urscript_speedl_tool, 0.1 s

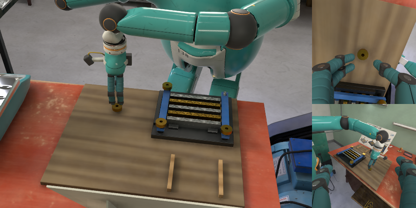R -127 408 1120, 42 32 -85, -83 -23 -50, 126, tips 0 -75 146, 12 74 147, -12 74 147. L -87 656 847, 1 100 1, 0 -1 100, 38, tips 0 28 145, 12 -27 146, -12 -27 147. Base. Camera 725, 2 63 78, 100 -3 0

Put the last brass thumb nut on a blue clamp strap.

speedl(in_tool([0.000, 0.000, 0.000, 0.00, 0.00, 0.00]), a=5) # right
rq_move(0) # right
set_thumb([0.000, 0.000, 0.000]) # right
set_index([0.000, 0.000, 0.000]) # right
set_middle([0.000, 0.000, 0.000]) # right
speedl(in_tool([0.006, -0.003, 0.007, 0.00, 0.00, 0.00]), a=5) # left
rq_move(179) # left
set_thumb([0.000, 0.000, 0.000]) # left
set_index([0.000, 0.000, 0.000]) # left
set_middle([0.000, 0.000, 0.000]) # left
set_base([0.000, 0.000, 0.00])
